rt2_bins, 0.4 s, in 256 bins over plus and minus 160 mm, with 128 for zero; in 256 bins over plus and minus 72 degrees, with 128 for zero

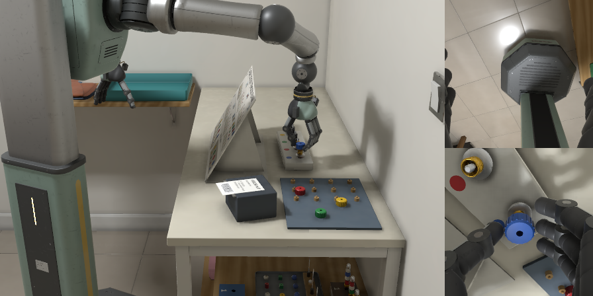R 418 -572 79, 0 0 -100, -11 -99 0, 31, tips 0 -24 145, 23 24 147, 0 24 146, -23 25 146. L 454 171 112, 0 0 -100, 0 -100 0, 126, tips 0 76 145, 23 -74 147, 0 -74 147, -23 -74 147. Base. Camera -1171 -1075 721, 83 41 -37, 44 -90 -1

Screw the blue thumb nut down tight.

0 128 128 128 128 128 129 231 128 135 126 128 123 127 128 123 127 128 123 127 128 128 128 128 128 128 0 128 128 128 128 128 128 128 128 128 128 128 128 128 128 128
